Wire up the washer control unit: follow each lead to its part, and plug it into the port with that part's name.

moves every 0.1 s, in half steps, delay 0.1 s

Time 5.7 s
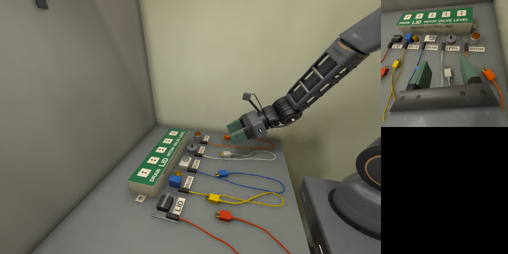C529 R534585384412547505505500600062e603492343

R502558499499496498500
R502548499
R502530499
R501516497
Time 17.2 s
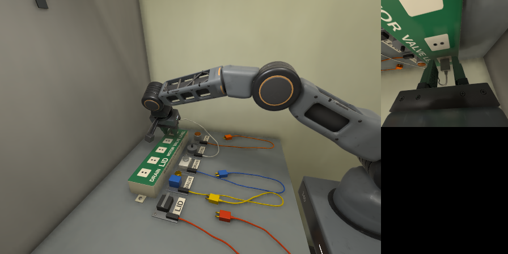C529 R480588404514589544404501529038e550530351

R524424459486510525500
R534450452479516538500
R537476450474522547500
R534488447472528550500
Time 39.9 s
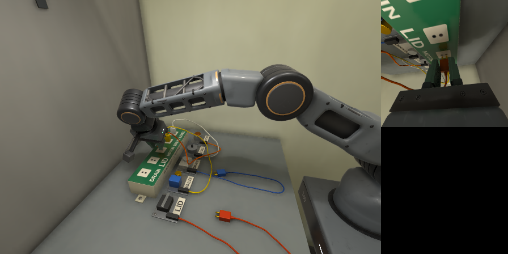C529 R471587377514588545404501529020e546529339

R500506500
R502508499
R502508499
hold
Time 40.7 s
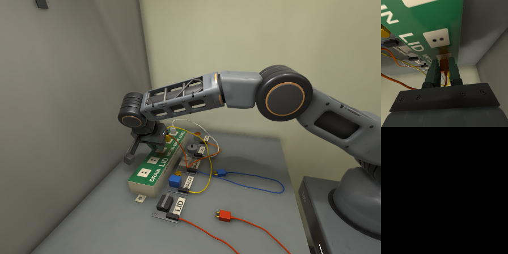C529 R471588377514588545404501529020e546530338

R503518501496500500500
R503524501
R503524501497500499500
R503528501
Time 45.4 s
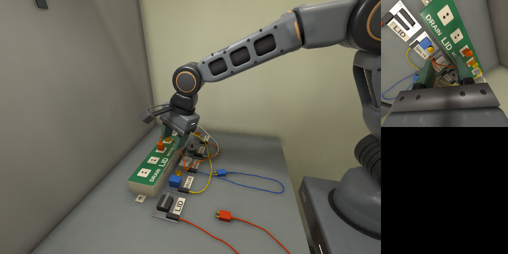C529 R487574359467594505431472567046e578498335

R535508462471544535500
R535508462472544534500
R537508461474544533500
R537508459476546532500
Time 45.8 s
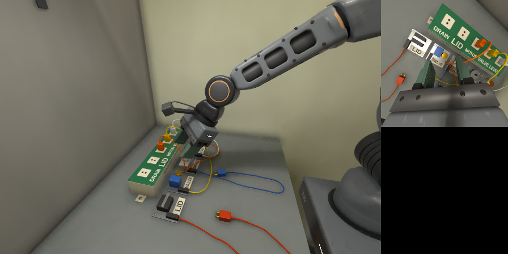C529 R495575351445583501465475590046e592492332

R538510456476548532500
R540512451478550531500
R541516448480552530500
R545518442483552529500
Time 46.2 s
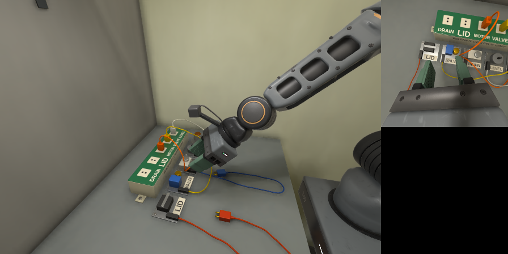C529 R503578341428569512505488599046e603490327

R545520439487552527500
R545522437493550526500
R540524442497546521500
R538542447505540515500
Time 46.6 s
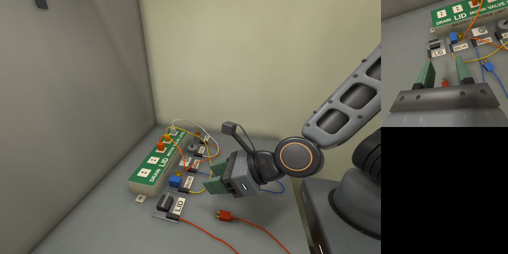C529 R513582328424556535542500591046e605490324

R538558456510534511500
R524562472508524507500
R508554489504512504500
R500538500
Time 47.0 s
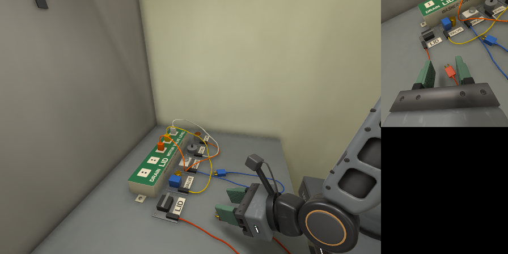C529 R519595320430547554561499579046e587495311

R498520501500502500500
R500506500
hold
R500500500
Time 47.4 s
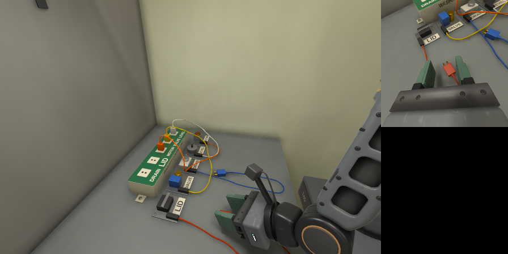C529 R519597320431547555562499579046e585496310

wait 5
R496506504
R493512508
R493520508
R495522507
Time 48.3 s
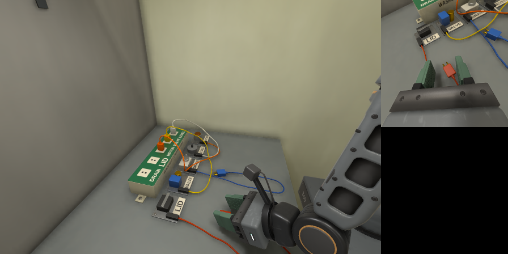C529 R518599321431547555562499579046e582498309

R497520504
R498514501
R500508500
hold
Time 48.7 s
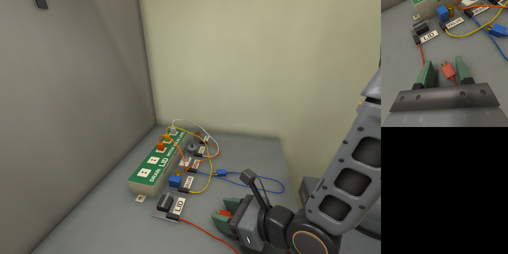C529 R518603322431547555562499579046e579500308

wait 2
R500500500500500500460
R500500500500500500460
R500500500500500500460
R500498500500500500460
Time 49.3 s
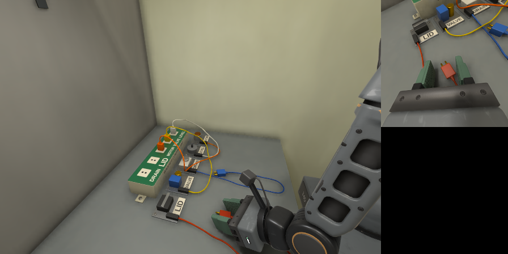C529 R518603322431547555562499579038e579500308

R500498500500500500467
R500500500
hold
hold
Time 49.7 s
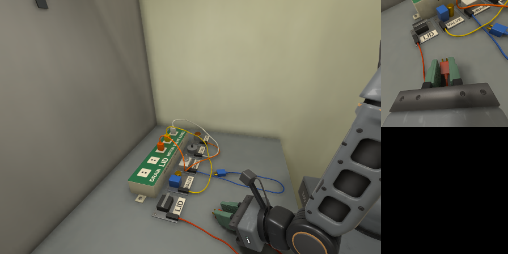C529 R518603322431547555562499579020e579500308

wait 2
R500490500
R499476503499498498500
R497452508497492495500
R491434518494484492500
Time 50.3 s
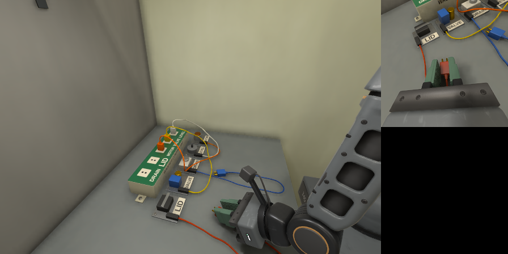C529 R518599322431548554561499579020e581498309

R478430536489470488500
R465440551488460486500
R464452561495452480500
R466462562501450475500
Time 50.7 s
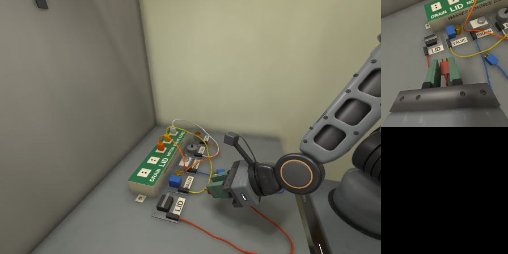C529 R511585332425560529535499593020e603490324

R467468559510448470500
R464470558513446469500
R465474551518448469500
R465478547521448467500
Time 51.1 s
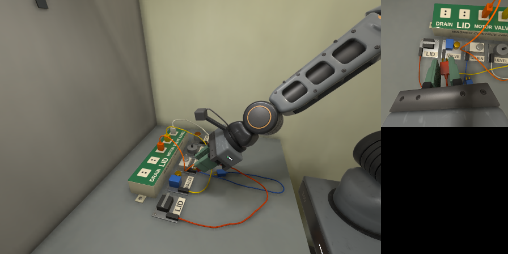C529 R504579343432573509501489599020e605490327

R468482543523450466500
R466484539523452466500
R464484536525454465500
R464486531527454464500
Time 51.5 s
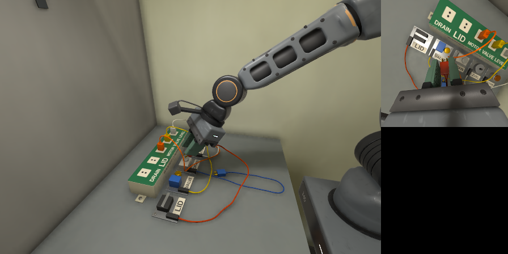C529 R496574353454589501456476587020e592492332

R463488528529456463500
R462490526530456462500
R459492521532458461500
R457494517532460461500
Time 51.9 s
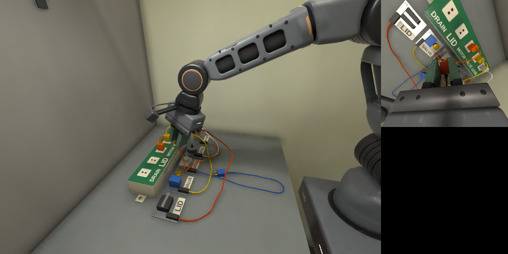C529 R488572359478597510425477562020e578498334

R453498513533464459500
R451502509535468458500
R447506506534474461500
R445510506532478466500
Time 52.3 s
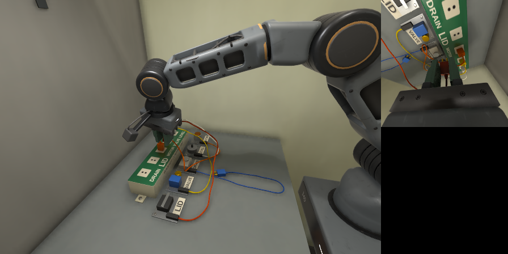C529 R477572361503595532408491537020e559512333

R446522505525486474500
R454534503517492480500
R468550503508496489500
R482556505
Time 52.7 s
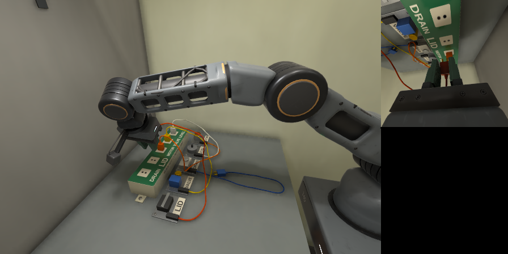C529 R468578362515588544404501529020e547527332

R493540504
R498522501
R500508500500500500500
R500502500
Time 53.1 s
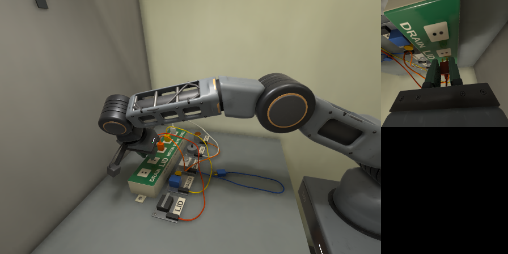C529 R467585362515588545404501529020e544532332

hold
hold
hold
hold
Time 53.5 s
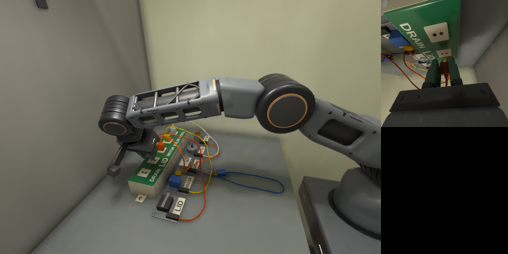C529 R467586362515588545404501529020e544533332

hold
R500502500
R500506500
R500510500
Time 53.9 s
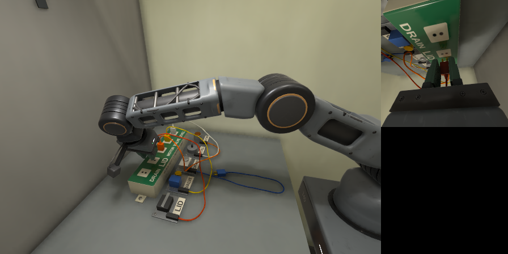C529 R467586362515588545404501529020e544533332

R500510500
R500510500
R500510500
R500508500
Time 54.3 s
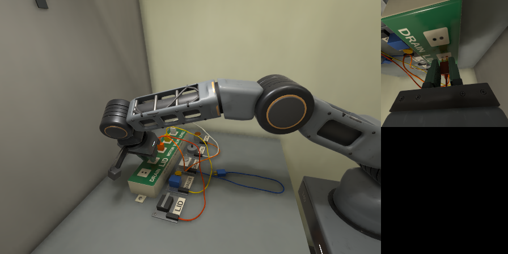C529 R467588362515588545404501529020e543533332

R500508500
R500510500
R500512500
R503514501497500499500
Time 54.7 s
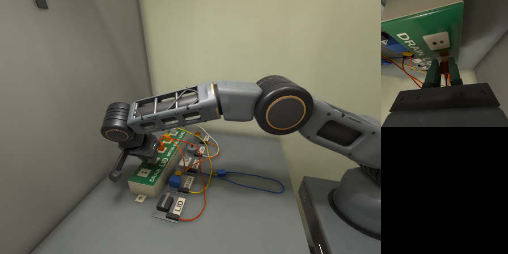C529 R467590362515588545404501529020e543534332

R503518501
R503522501497500499500
R503524501497500499500
R503526501
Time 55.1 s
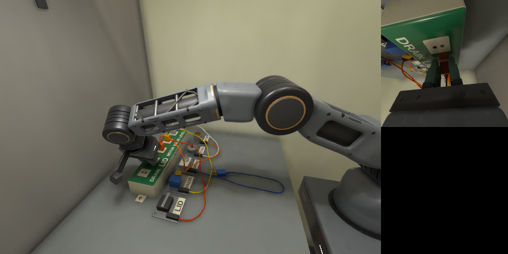C529 R467591362514588545404501529020e543534332

R504532500495500498500
R505534502
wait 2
R503524501495502498500
R500514500497502499500
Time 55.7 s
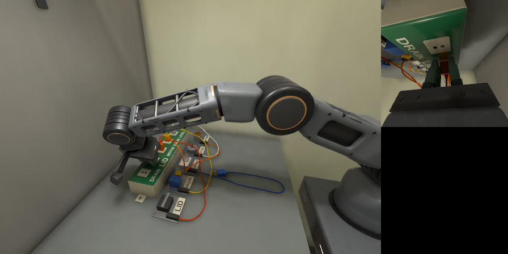C529 R467592362514588546404500528020e543534332

R500506500
R500500500
R500498500500500500500
hold
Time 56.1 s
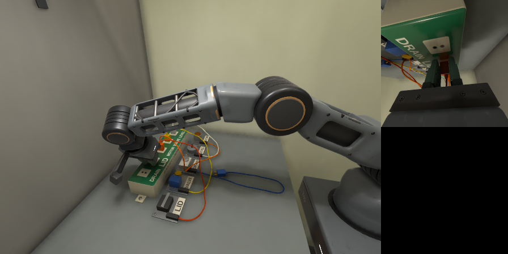C529 R467591362514588545404501529020e543534332

hold
R500500500500502500513
hold
R500502500500500500500
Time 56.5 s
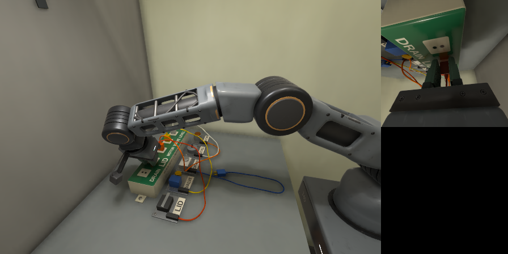C529 R467591362515588545404501529024e543534332

hold
hold
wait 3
R499490498500500500508
R499476494498500501500
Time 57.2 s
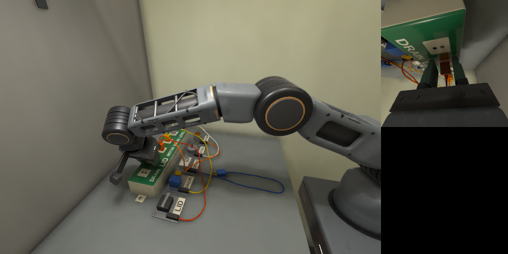C529 R467591362515588545404501529033e543534332

R504444482492498502500
R512420474484498504500
R527424478467496505500
R540448486450492507500
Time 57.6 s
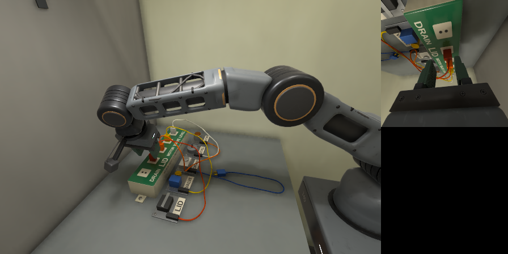C529 R469577358512593534404502527041e548525332

R553470498440494510500
R559486502437498512500
R559500506437504514500
R558504509439508517500
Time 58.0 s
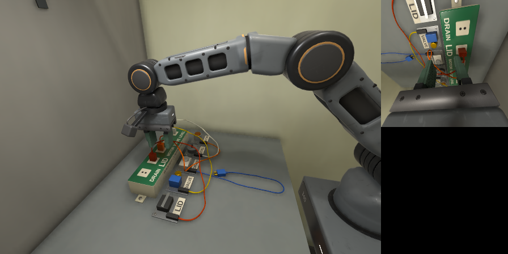C529 R481574358503599490403505524041e561511340

R558506509443514520500
R561508510445520521500
R561512510449526523500
R558514509453530526500
